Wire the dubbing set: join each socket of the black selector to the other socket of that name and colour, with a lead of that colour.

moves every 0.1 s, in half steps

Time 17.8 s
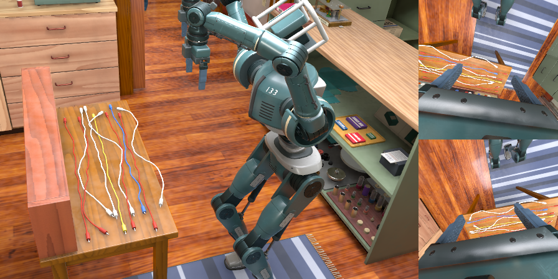C536 R494672652500600500537500407110e532642712 L502670572501600500537500407110e569633544

hold
R500494500 L500494500
R500480500e500482500 L500480500e500482500
R500464500e500464500 L500464500e500464500
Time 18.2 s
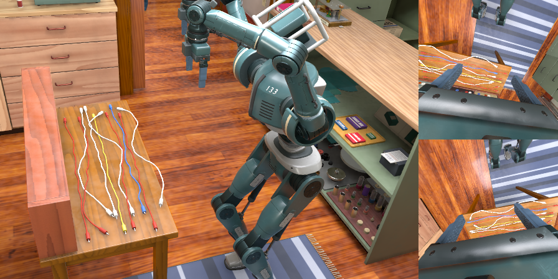C536 R494669652500600500537500407110e532641712 L502667572501600500537500407110e569632544

R500452500e502452499 L500450500e500454500
R500448500e500454497 L500448500e500456503
R500452500e500456497 L500452500e500456503
R500462500e498460501 L500462500e502458499
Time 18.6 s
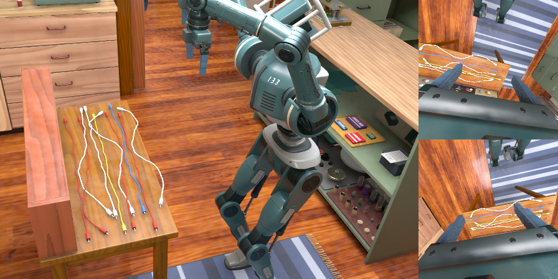C536 R494658652500600500537500407110e532631712 L502656572501600500537500407110e569622545

R500478500e499466506 L500478500e501464494
hold
hold
R500500500
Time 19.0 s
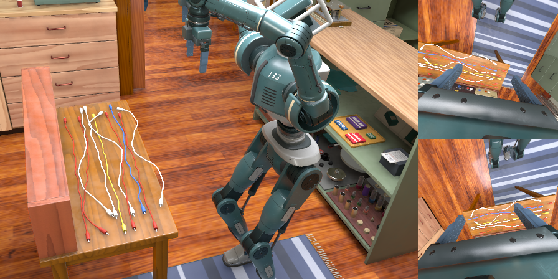C536 R494657652500600500537500407110e532627712 L502655572501600500537500407110e569618544

hold
hold
B503499500
B510495500
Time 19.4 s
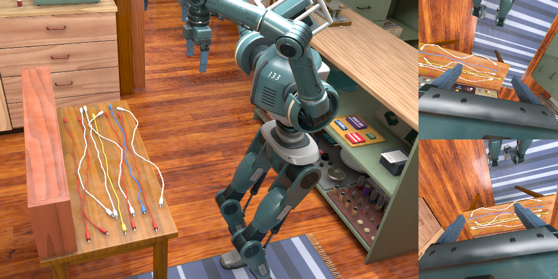C536 R494656652500600500537500407110e532627712 L501655572500600500537500407110e569618544

B521488499
B533482498
B543477498
B550473498
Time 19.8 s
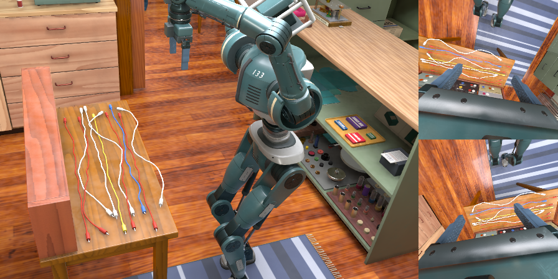C536 R477656655500600500537500407110e518626714 L485655574501600500536500407110e555618546

B555471498
B558469497
L498500501 B559469497
B557470497
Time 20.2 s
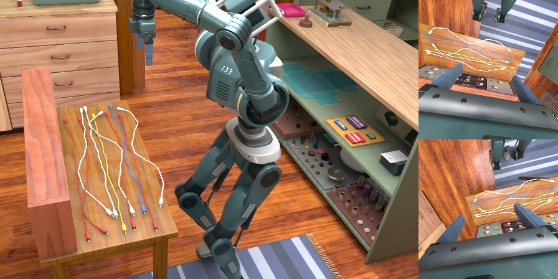C536 R450657659500600500536500407110e492626718 L456655578501600500535500406110e527618549

B552472498
B545475498
B537480499
B527486499
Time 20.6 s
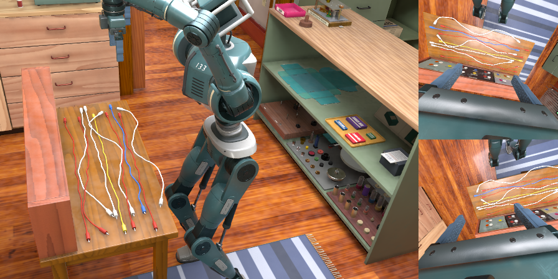C536 R429657662500600500536500407110e470626721 L435655582501600500535500406110e504618552

B516492499
hold
hold
hold
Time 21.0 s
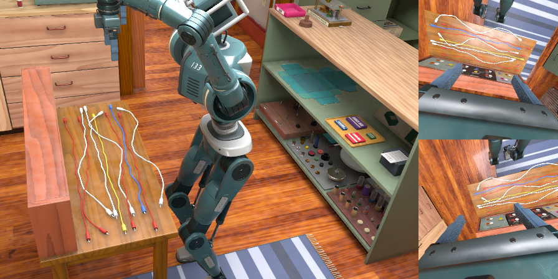C536 R427656663500600500536500407110e466627721 L433655582501600500535500406110e500618553

hold
hold
hold
hold
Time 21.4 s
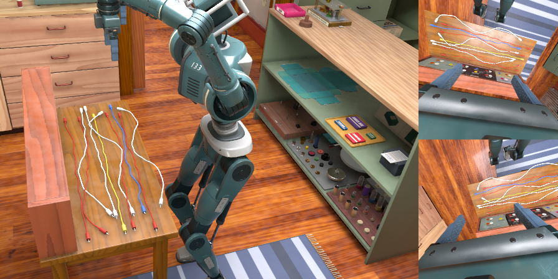C536 R427657663500600500536500407110e466626721 L433655582501600500535500406110e500618553

hold
R498500501
R496502508500504500500
R492504520500510503500
R489506533500514503500
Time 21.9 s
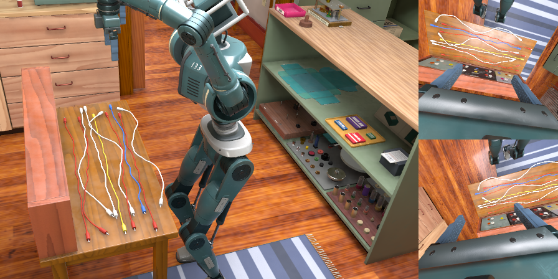C536 R426657664499600500533500405110e466627723 L433655582501600500535500406110e500618553

R486508545500520503500
R483514554500524503500e518516529
R481518563501528504500e523520535
R482524570500532503500e521528539
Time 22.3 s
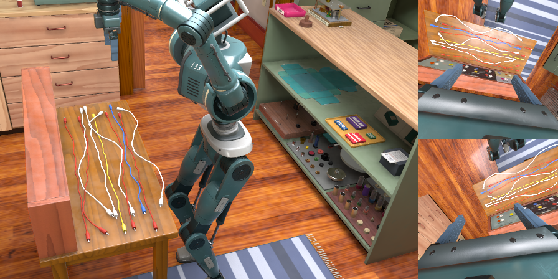C536 R423660675497600500516501401110e470631729 L433655582501600500535500406110e500618553

R483532579500536503500e520536545
R482542584498538501500e521544546
R484550583498538501500e520550548
R487560581499538498500e516556545
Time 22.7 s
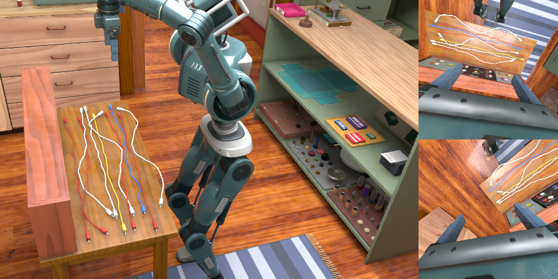C536 R419668692496600499489499401110e474640739 L433655582501600500535500406110e500618553

R489570577498538497500e513562545
R490580569498536494500e506570543
R491588556500532493500e497574537
R490594541501530492500e491578531
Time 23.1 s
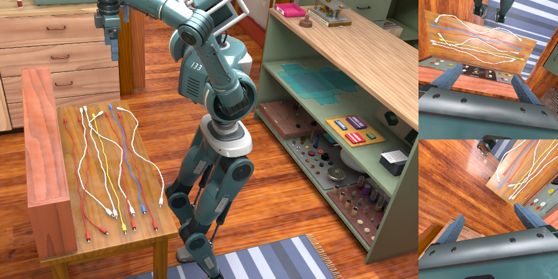C536 R417684707499600498464498407110e475655748 L433655582501600500535500406110e500618553

R492600526503526493500e486580525
R490602510503522493500e478582518
R490598493503516493500e470580509
R488594477505512494500e458576500
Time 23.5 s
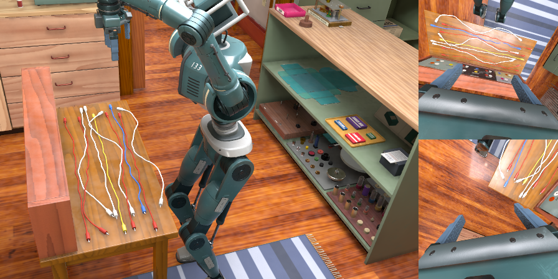C536 R415705709504600499449501414110e471672752 L433655582501600500535500406110e500618553

R487590462509506496500e451572494
R486582451510502500500
R487572441512500503500e444556477 Le499502498
R486560433512498506500e439548470
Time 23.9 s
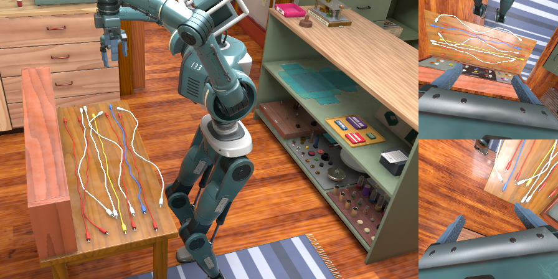C536 R412723700505600506446508416110e460685749 L433655582501600500535500406110e500618553

R485548427513494511500e437540464
R487542428514490512500e438530458
R488532432513490515500e441516456
R489524434513490518500e445504458
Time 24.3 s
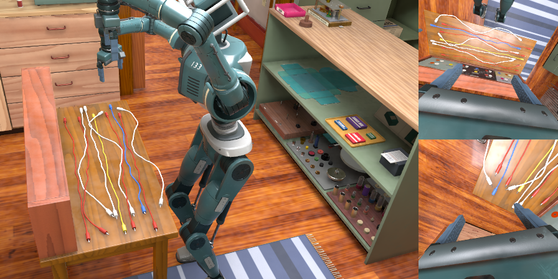C536 R409731685496599516450512414110e447692741 L433655582501600500535500406110e500617552

R490514438514490519500e448498459
R491508443512490521500e454492460
R493504449511490519500e458494459
R493502456508490519500e465486461
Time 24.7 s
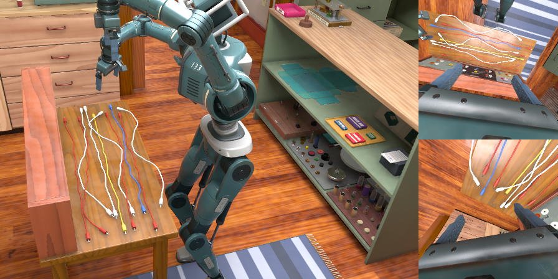C536 R407733673481595524455513412110e437691732 L433655582501600500535500406110e500618553

R493500463508490519500e471488467
R494498467507490517500e476486473
R496496474506492515500e480484475
R498496480504494512500e485484479
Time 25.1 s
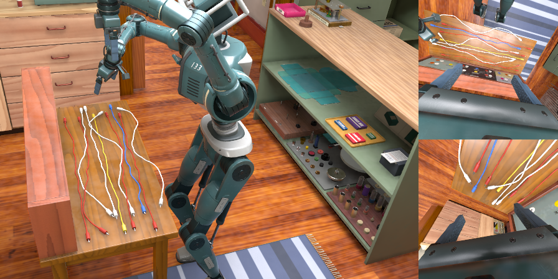C536 R405733666467590528459513410110e431688725 L433655582501600500535500406110e500618553

R497496485504496509500
R499498491
R499500496501498502500
hold
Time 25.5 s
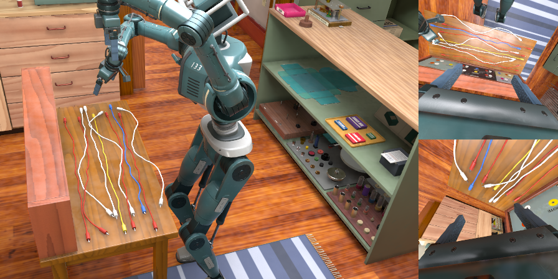C536 R405733664463588529460513409110e429687723 L433655582501600500535500406110e500618553

R500500500
hold
hold
R496502498501502502500 L499512491498496501500
R490506497500504503500 L499526478497492502500e500508473
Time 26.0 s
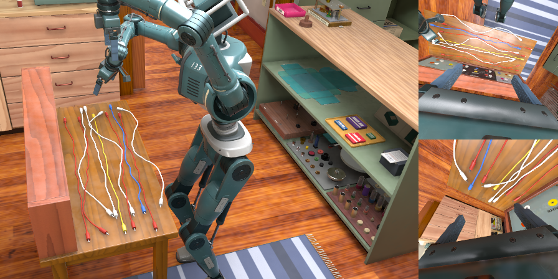C536 R405733664462588529460513409110e429687722 L433655581500600500536500407110e500618552

R484512495500506503500 L498546460495486504500e501516450
R477516492501506504500 L495562445494482505500e502520442
R471518491502508506500 L493576436491478504500e504524440
R471518491502508506460 L495580432489476505460e503526443
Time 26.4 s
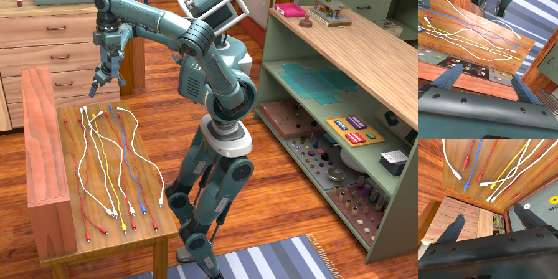C536 R400736662461587531455512411110e428688720 L432668571498600495547496412110e500622541

R470520492502510506460 L496582429487474507460e503530443
R469520491503510508460 L495584427487472507460e501530447
R467520489501512509460 L494590423486466508460e497536448
R465522489501514509460 L494594420484462509460e495540452
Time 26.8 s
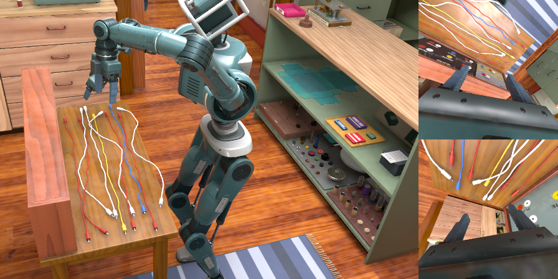C536 R393740660460584536448511415083e425690715 L431685556495599485565491424080e501629530

R465524489503514510460 L495598417483460510460e490548453
R465524489503514510462 L496598416480458510465e485554452
R465522489503516510500 L496598416480458510500e483558456
R465522489503516510500 L497596418483458510500e482560458
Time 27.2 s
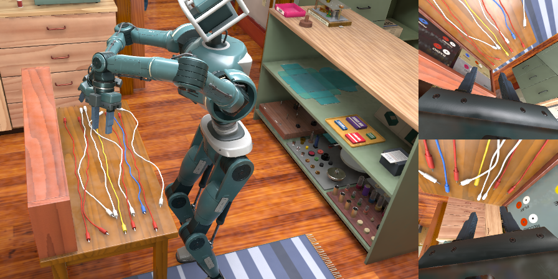C536 R386745658458580542438509422047e422693708 L430706538495595470585488448044e498640520

R467522489503514510500 L497592421483460510500e482566461
R469520491503512510500 L495588425484464509500e481570464
R469520491503512508500 L496586429486466508500e483566473
R469520491502510506500 L495582432486468508500e485564476
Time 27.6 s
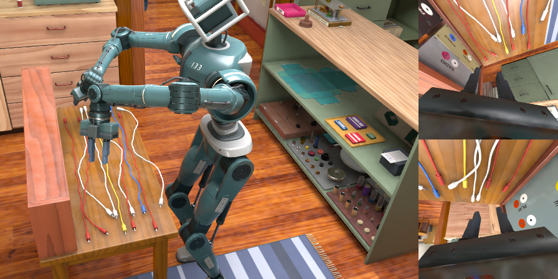C536 R379749656458577548430506429036e420695702 L429725522499591459596490474036e494654512

R471520491500510507500 L496580434486470508500e486562481
R471518491501510509500 L498578435486470508500e483558487
R471518491503510508500 L498580435486470508500e483564490
R471520491503510508500 L496580434486472508500e485560493
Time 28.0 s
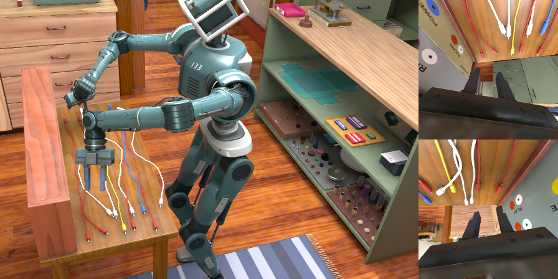C536 R373753654457574552425503434036e419698695 L428742509505587450600493498036e490667509

R473520490500510507500 L498578435487472507500
R474516492500510507500 L498570442487474507500
R481510494502508506500 L497552458492480506500e487544502
R488508497 L500534473495488504500e496536498
